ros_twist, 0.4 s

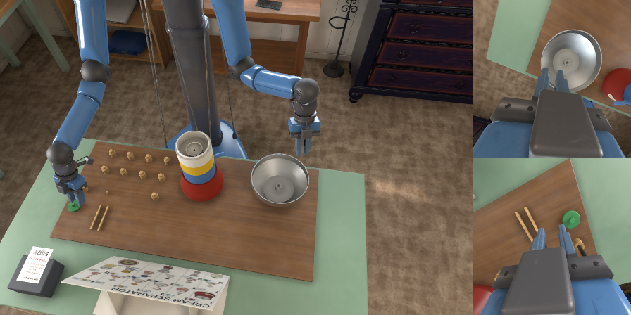R 633 -255 97, 26 -6 -96, -23 -97 0, 28. L 396 523 233, 34 8 -94, 24 -97 0, 17. Base. Camera 1067 453 1197, -53 -13 -84, -17 98 -4

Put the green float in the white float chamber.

right_twist: {linear: {x: -0.013, y: -0.108, z: -0.072}, angular: {x: 0.00, y: -0.06, z: -0.05}}
right_gripper: {position: 0.028}
left_twist: {linear: {x: 0.000, y: 0.000, z: 0.000}, angular: {x: 0.00, y: 0.00, z: 0.00}}
left_gripper: {position: 0.017}
cmd_vel: {linear: {x: 0.000, y: 0.000}, angular: {z: 0.000}}
